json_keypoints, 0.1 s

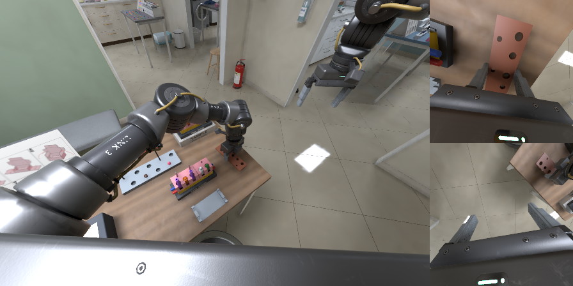R 561 -338 1154, 0 0 -100, 0 100 0, 110. L 537 -62 841, 0 0 -100, 68 -73 0, 53. Base. Camera 126 2 1459, 62 3 -78, 4 -100 0
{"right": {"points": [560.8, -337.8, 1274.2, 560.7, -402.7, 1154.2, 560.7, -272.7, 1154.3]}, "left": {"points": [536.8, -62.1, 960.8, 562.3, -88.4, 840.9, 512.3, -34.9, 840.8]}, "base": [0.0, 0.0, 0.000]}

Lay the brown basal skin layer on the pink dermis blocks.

{"right": {"points": [560.2, -336.9, 1274.3, 560.1, -401.9, 1154.3, 560.2, -271.9, 1154.3]}, "left": {"points": [522.2, -40.9, 1000.7, 538.2, -67.4, 880.5, 505.2, -13.5, 880.8]}}
